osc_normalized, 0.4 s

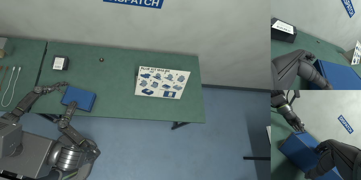R 393 12 866, 46 3 -89, 88 6 46, 67, tips 12 0 105, 18 79 105, 3 79 105, -11 80 102, -23 79 90. L 524 123 867, 1 -94 -34, -99 -6 14, 81, tips 22 11 103, 18 -89 104, 3 -90 105, -10 -90 102, -23 -87 86. Base. Camera 139 -413 2227, 38 -1 -93, 26 -96 12

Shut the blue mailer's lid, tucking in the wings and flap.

[-0.042, -0.061, 0.239, 0.000, 0.000, 0.000, -0.53, 0.000, 0.000, 0.000, 0.000, 0.000, 0.000, 0.000, 0.016, 0.001, 0.000, 0.000, 0.000, 0.000, 0.000, 0.000, 0.000, 0.168, 0.203, 0.000, 0.000, 0.000, -1.00, 0.017, 0.005, 0.000, 0.000, 0.000, 0.000, 0.000, 0.000, 0.000, 0.000, 0.000, 0.000, 0.000, 0.000, 0.000, 0.000, 0.000, 0.000]
